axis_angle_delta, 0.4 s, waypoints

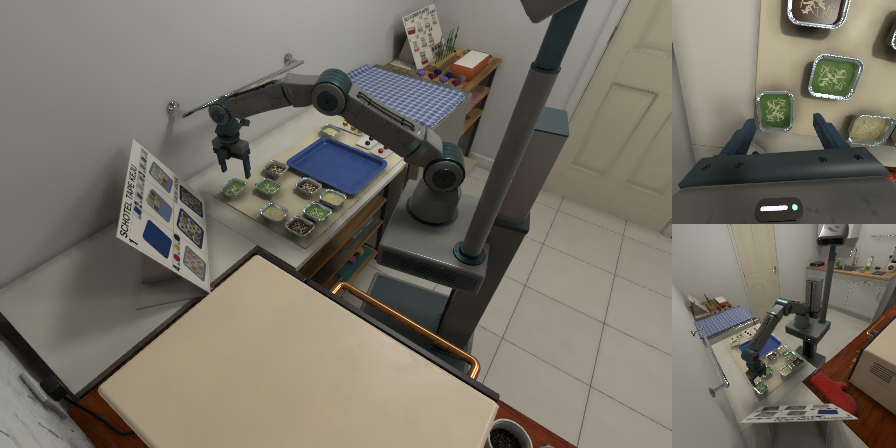R 719 102 100, -1 -1 -100, -100 -1 1, 83. Base. Camera 26 967 872, 25 -68 -69, -93 -38 3

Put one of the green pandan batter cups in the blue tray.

position: 1.4 1.0 -0.8; rotation: 0.00 -0.13 -0.99 3.3
base: 0.0 0.0 0.0
